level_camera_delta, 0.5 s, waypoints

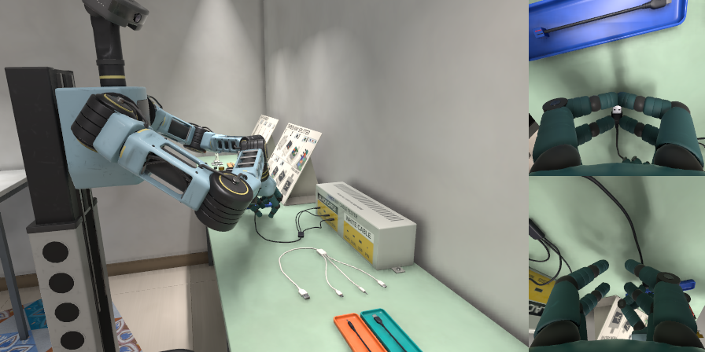R -4 370 1025, 13 91 40, -95 1 30, 20, tips 19 -18 131, 19 18 131, -19 18 131, -19 -18 131. L -43 403 1124, 0 100 0, 100 0 0, 0, tips 19 5 107, 19 -5 106, -19 -10 109, -19 11 110. Base. Camera 430, -1 25 97, 100 3 0

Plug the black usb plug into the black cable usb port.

R461525535500478501499t500500500i500500499m500500499r500500500 L507493497500514500502t500503501i500496501m500503498r500497497 B500500500
